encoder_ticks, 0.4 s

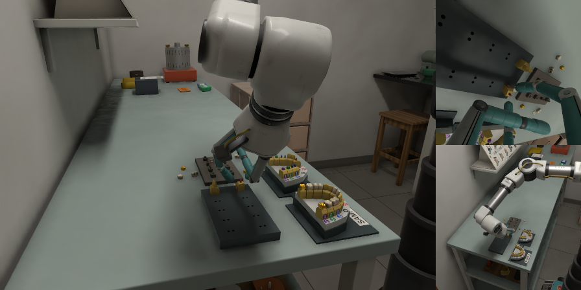R joints 92 -5 -116 70 -92 98 -20, 482 13 40, 5 -57 -82, 7 -82 57, 49, tips 0 53 154, 18 9 199, -17 10 200. Torso joints 403. Base. Camera 606 518 311, -15 -92 -36, -99 16 -1
3093,1986,724,2850,1003,3168,1826,49,0,53,154,18,9,199,-17,10,200,403,0,0,2048

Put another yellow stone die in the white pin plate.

3079,1981,716,2841,994,3158,1825,49,0,54,154,17,9,199,-17,10,200,403,0,0,2048
